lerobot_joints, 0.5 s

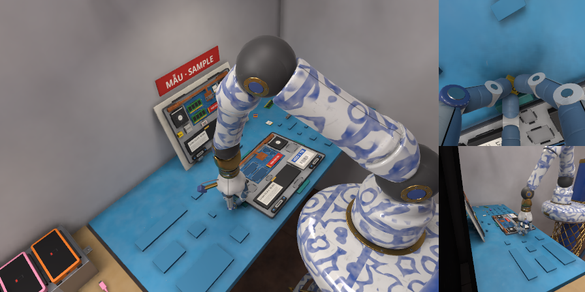R joints -32 45 -22 118 40 25 38, 446 89 20, 0 -1 -100, 52 -86 0, 7, tips 0 -9 145, 12 5 146, -12 5 146. Torso joints 579. Base. Camera 40 474 775, 56 -49 -67, -73 -67 -12
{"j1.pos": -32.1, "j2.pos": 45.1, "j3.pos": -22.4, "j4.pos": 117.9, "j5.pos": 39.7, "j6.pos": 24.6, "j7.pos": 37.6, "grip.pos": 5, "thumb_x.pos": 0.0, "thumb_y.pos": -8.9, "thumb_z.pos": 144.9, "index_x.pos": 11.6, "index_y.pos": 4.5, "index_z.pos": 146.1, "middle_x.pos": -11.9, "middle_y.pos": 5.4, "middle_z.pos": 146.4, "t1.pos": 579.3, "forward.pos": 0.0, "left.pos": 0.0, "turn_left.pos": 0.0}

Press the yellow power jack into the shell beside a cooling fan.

{"j1.pos": -32.7, "j2.pos": 44.2, "j3.pos": -23.2, "j4.pos": 118.2, "j5.pos": 39.1, "j6.pos": 25.3, "j7.pos": 38.1, "grip.pos": 0, "thumb_x.pos": 0.0, "thumb_y.pos": -8.3, "thumb_z.pos": 144.2, "index_x.pos": 3.8, "index_y.pos": 2.7, "index_z.pos": 143.2, "middle_x.pos": -4.8, "middle_y.pos": 3.2, "middle_z.pos": 143.5, "t1.pos": 579.3, "forward.pos": 0.0, "left.pos": 0.0, "turn_left.pos": 0.0}
